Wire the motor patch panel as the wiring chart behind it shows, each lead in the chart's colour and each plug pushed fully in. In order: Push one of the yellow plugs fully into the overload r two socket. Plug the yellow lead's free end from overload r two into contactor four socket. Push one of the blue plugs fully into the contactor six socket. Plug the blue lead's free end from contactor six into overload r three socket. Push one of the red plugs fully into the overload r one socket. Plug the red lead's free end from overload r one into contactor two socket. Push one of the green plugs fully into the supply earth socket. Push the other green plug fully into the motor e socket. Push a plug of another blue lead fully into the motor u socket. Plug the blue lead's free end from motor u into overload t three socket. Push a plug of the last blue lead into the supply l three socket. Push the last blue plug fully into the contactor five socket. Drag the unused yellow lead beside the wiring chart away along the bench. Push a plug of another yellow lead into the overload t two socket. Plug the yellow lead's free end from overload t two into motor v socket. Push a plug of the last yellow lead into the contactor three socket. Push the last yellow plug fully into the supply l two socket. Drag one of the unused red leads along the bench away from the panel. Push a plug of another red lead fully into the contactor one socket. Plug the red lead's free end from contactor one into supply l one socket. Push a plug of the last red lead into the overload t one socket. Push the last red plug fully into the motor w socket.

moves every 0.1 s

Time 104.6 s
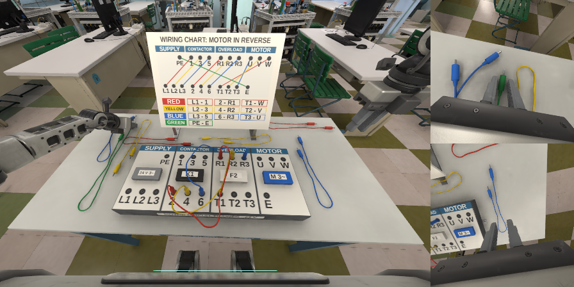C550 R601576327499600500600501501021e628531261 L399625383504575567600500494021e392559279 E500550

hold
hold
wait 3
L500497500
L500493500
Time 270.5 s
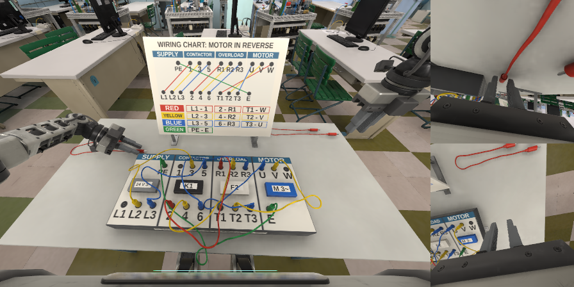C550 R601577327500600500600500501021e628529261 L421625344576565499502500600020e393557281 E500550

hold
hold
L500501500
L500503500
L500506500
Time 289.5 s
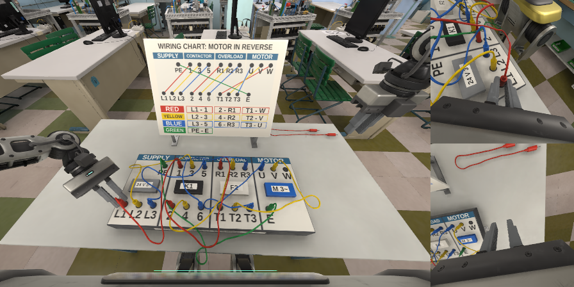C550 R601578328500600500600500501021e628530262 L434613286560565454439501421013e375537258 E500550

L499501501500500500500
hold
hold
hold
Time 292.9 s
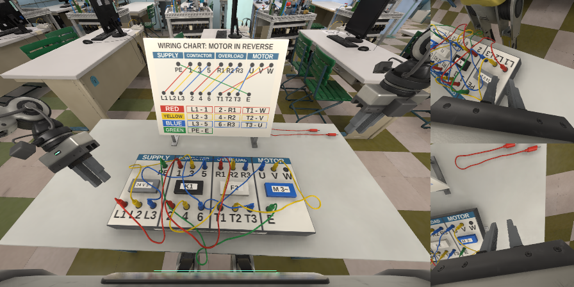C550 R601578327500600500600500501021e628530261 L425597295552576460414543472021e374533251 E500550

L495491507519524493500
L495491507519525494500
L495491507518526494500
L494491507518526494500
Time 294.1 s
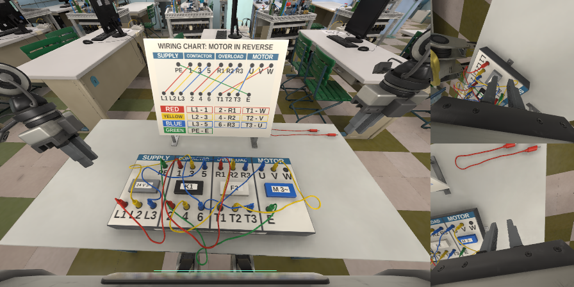C550 R601578327500600500600500501021e628530261 L416589306532592476470534589021e374531252 E500550

L492497511513529498500
L492497511513530498500
L492497511512530499500
L491497511511530500500
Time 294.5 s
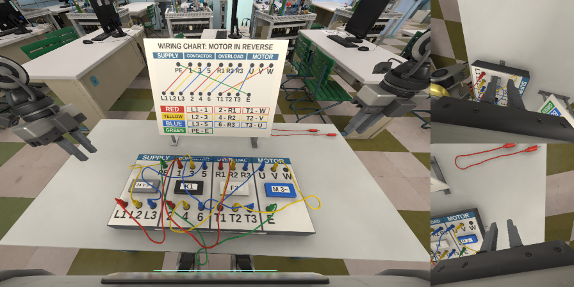C550 R601579327500600500600500501021e628530261 L412588310525595481512516598021e374531253 E500550

L491497511510530500500
L492497511510530501500
L492497511510531501500
L492497511509531501500
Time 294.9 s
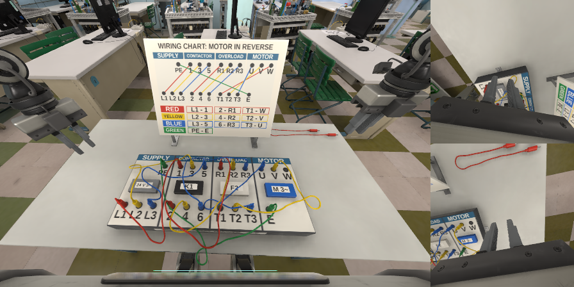C550 R601578327500600500600500501021e628530261 L408586316516598488558501581021e375531254 E500550

L491496511508531502500e502496503
L491496511508531503500e501495503
L492496511507531503500
L492497511506531503500
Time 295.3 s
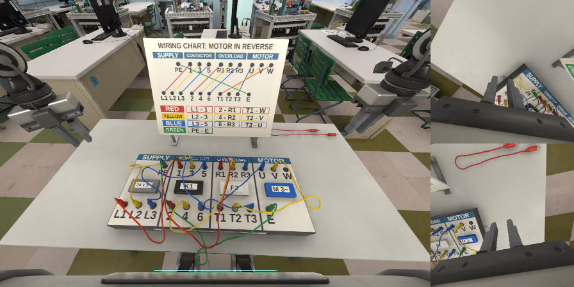C550 R601578327500600500600500501021e628530261 L405584320508599494588496547021e375529256 E500550

L492496510506530504500
L493493509505526504500
L494490507503522503500
L496489505502515502500
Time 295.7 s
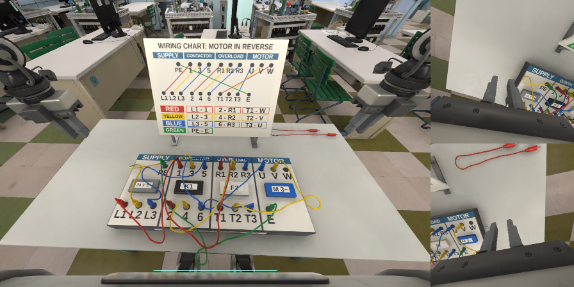C550 R601578327500600500600500501021e628530261 L401581324502600498600499509021e376529257 E500550

L498489503501508502500
L499492502501503501500
L500495501
hold
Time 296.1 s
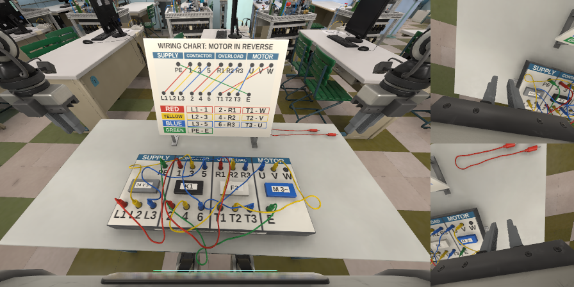C550 R601578327500600500600500501021e628530261 L401578325500600500600500502021e376528258 E500550

hold
hold
B500500501
B500500505
B499500510
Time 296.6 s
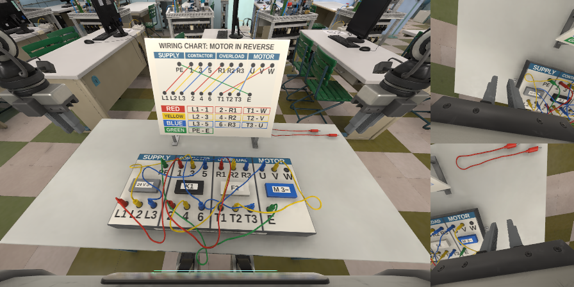C550 R601578327500600500600500501021e628530261 L401578325500600500600500502021e376528258 E500550

B498500513
B498500512
B499500509
L500500500 B500500505
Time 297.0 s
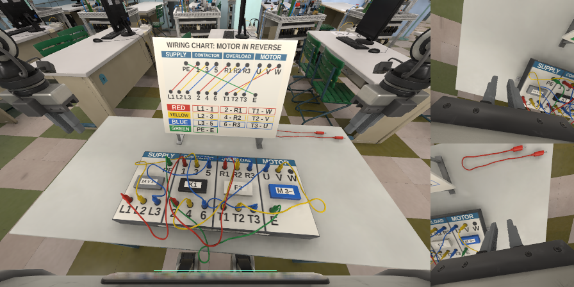C550 R601578327500600500600500501021e628530261 L401578325500600500600500502021e376528258 E500550

hold
hold
hold
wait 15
R503501502500503499500
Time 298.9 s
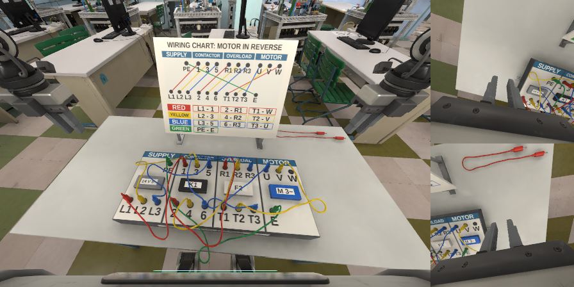C550 R602578327500600500600500501021e628530261 L401578325500600500600500502021e376528258 E500550

R507502505501506498500
R513505510502512496500
R519507515503519495500
R525509520504525493500
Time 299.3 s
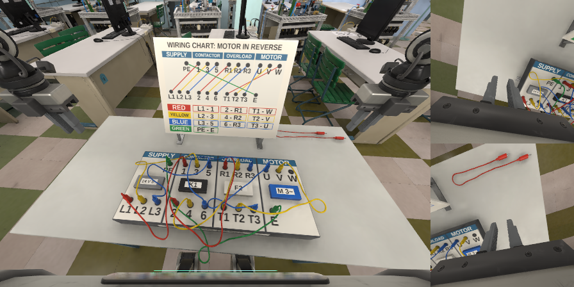C550 R608581332507600502598494479021e628530263 L401578325500600500600500502021e376528258 E500550

R529511524505528492500
R531512525507529491500
R531512525508530491500
R531511524510530492500
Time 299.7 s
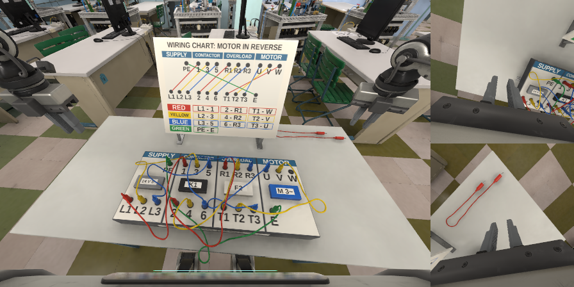C550 R621586343521598506578487439021e625531269 L401578325500600500600500502021e376528258 E500550

R531511525511529493500
R531512524512529493500
R531513524512529493500
R529516522513528493500
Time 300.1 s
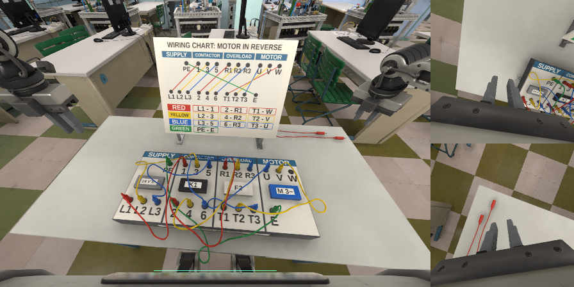C550 R634591353534593510544494410021e622534275 L401578325500600500600500502021e376528258 E500550

R526519521515527493500
R523524519516526494500
R520528516515525495500
R515530512513520496500e490511512
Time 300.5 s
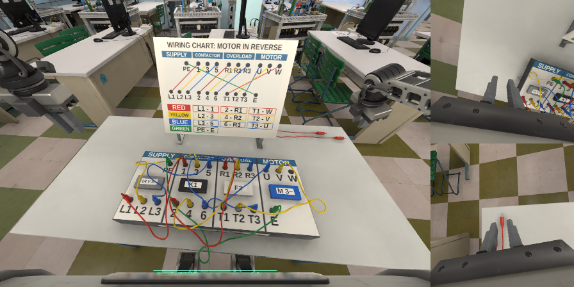C550 R643600360545588514511510401021e617539281 L401578325500600500600500502021e376528258 E500550

R510529509511515497500
R506524506507509498500
R503519503503504499500
R501512501
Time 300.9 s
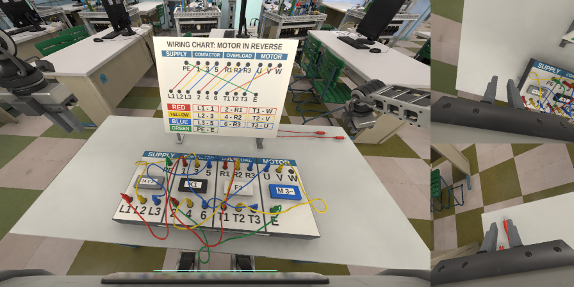C550 R646611363550585516497521402021e613543285 L401577325500600500600500502021e376528258 E500550

R500506500
hold
R500500500
hold
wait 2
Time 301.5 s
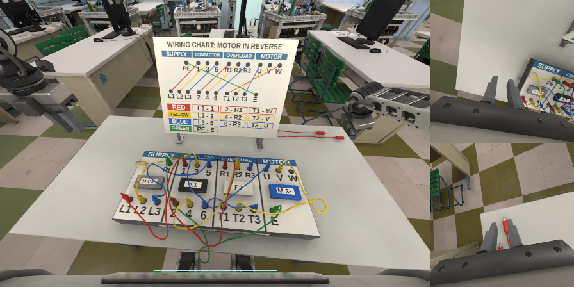C550 R646612363550585516497521402021e613543285 L401577325500600500600500502021e376528258 E500550

R500505501500500500496
R500511502500501500500
R499521504500502500500
R499528505500502500500
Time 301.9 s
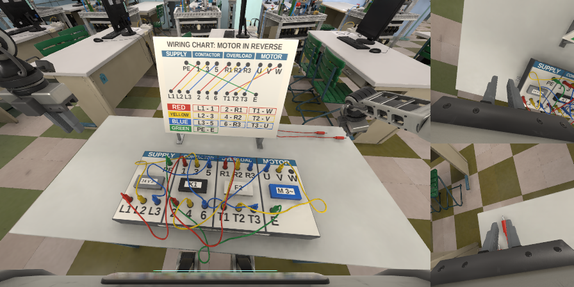C550 R646618364550585515495521402017e611546287 L401577325500600500600500502021e376528258 E500550

R500527505
R500522503500501500500
R500514502
R500507501
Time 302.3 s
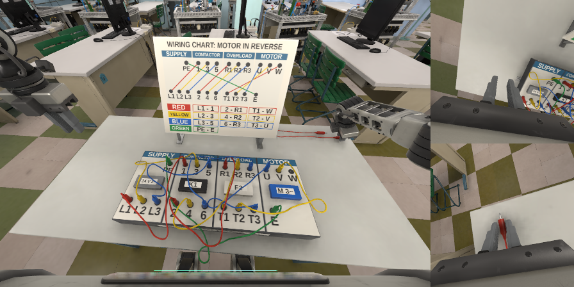C550 R646626365551585515494520402017e604552292 L401577325500600500600500502021e376528258 E500550

R500502500
hold
R500500500
hold
R500500500500500500494
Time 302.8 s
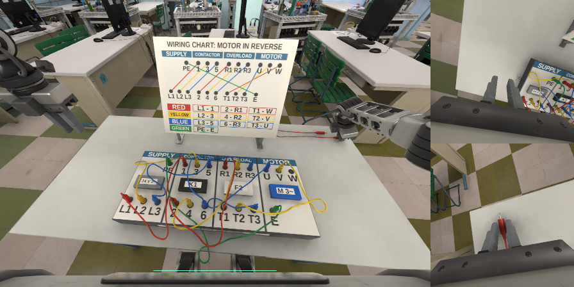C550 R646626365551585515494520402017e604552292 L401577325500600500600500502021e376528258 E500550

hold
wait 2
R500499500
R499497499
R497495495499500498500
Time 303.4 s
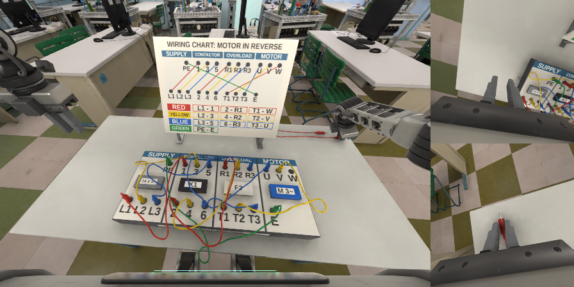C550 R646626365551585515494520402013e604552291 L401577325500600500600500502021e376528258 E500550

R494494489498500497500
R489495481496500495500
R484496474494500493500
R480498469492500492500
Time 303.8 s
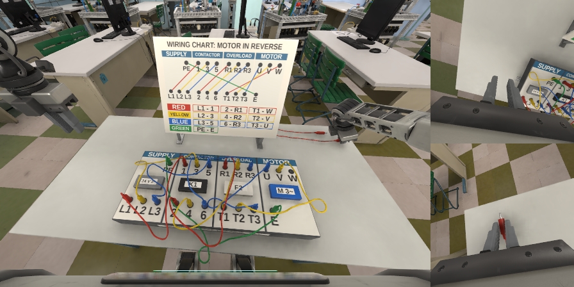C550 R641624358557582510496516401013e611548287 L401577325500600500600500502021e376528258 E500550

R479500467491500492500
R480502467492500492500
R482504469492500493500
R485505475493500494500
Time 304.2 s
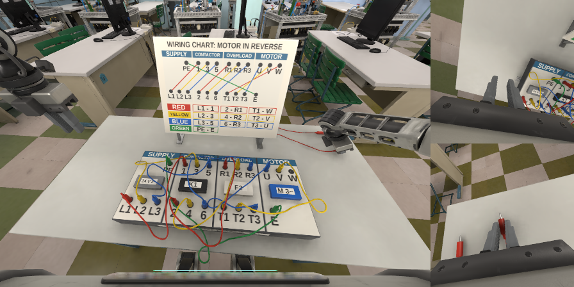C550 R633624344566575502497505400013e614547283 L401577325500600500600500502021e376528258 E500550

R489506483495500496500
R494506491497500498500
R498506496
R499506498499501500500
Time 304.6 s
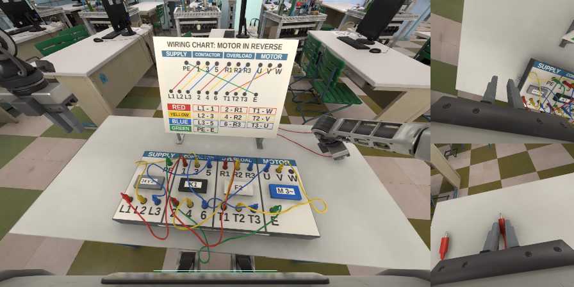C550 R630626339569572498497500400014e614548283 L401577325500600500600500502021e376528258 E500550

R499506499
R499507499
hold
R500504500500500501493
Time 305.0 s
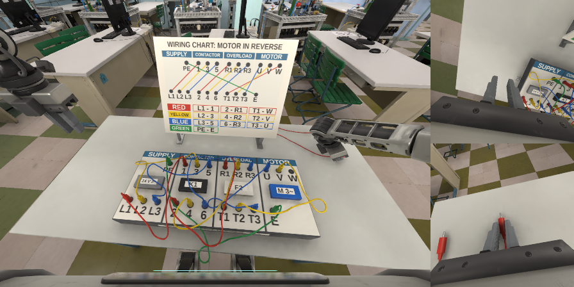C550 R630627339570572498497500400013e613549284 L401577325500600500600500502021e376528258 E500550

R500504500500500501493
R500504500500500501493
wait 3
R500500500
R500494500499499501500
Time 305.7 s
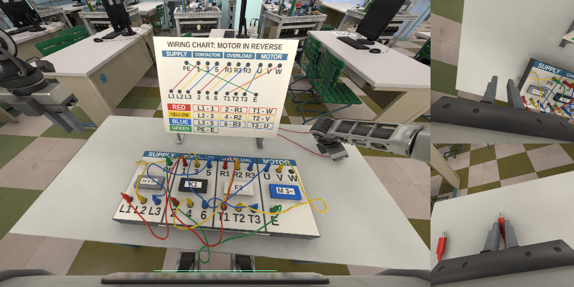C550 R630627339570572498496500400012e614549284 L401577325500600500600500502021e376528258 E500550

R497482499498499501500
R493470498495498502500
R485462495490496504500
R478458492486494506500
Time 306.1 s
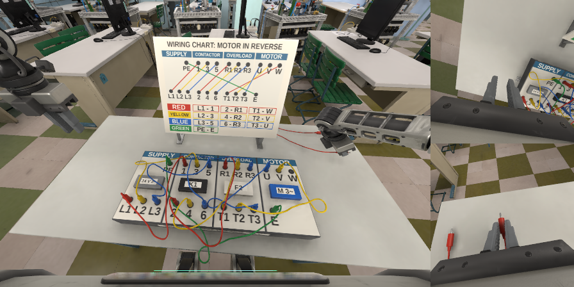C550 R626616337567574494500492400012e616543282 L401577325500600500600500502021e376528258 E500550

R472455489482492508500
R468455487480491510500
R464459486479491511500
R460466485480490511500e493481511
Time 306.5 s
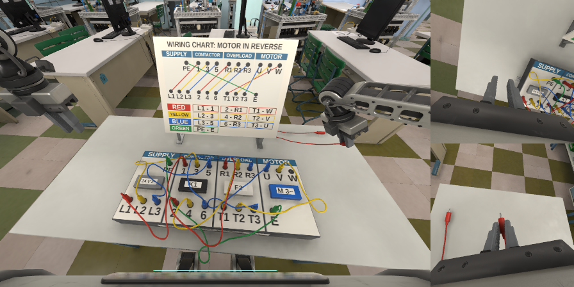C550 R613597332558579482516467407012e617536282 L401577325500600500600500502021e376528258 E500550

R455477484480490512500e489478514 Le500498499
R450486482481490513500e485478517
R446494480481490514500e482478518
R444499480482489515500e479479519
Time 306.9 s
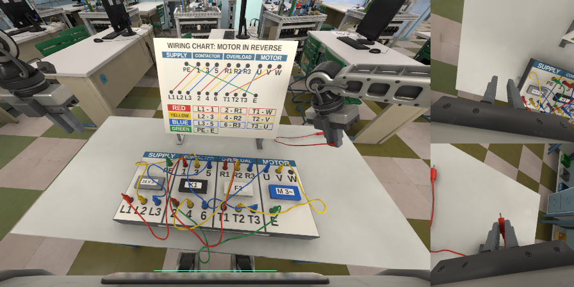C550 R593591324548582467537448423012e611527289 L401578325500600500600500502021e376528258 E500550

R443501480483489516500e479487518
R442500480484490517500e478492518
R442501480485490517500e478495517
R442501480486490518500e477500517
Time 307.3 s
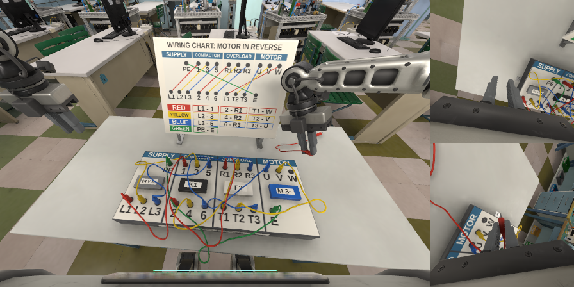C550 R569591316535582455561443445012e601523296 L401578325500600500600500502021e376528258 E500550

R442501480486490519500
R442500480487490519500
R442500481488490520500
R442500480489490520500
